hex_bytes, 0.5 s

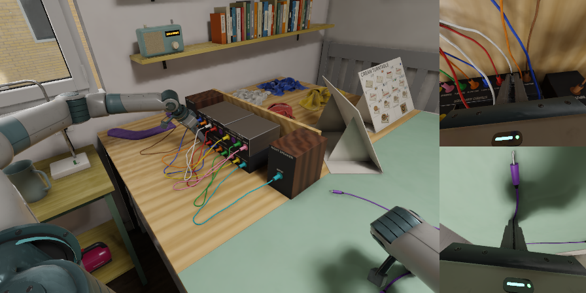R 430 577 327, 53 82 22, -38 0 93, 2. L -119 552 968, 39 87 31, -61 -1 79, 10. Base. Camera 595, -3 53 85, 100 7 0

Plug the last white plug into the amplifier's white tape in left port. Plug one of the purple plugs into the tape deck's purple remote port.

83B85E7A88738068A2FFF8017FF7F9800800800FF37FD800803
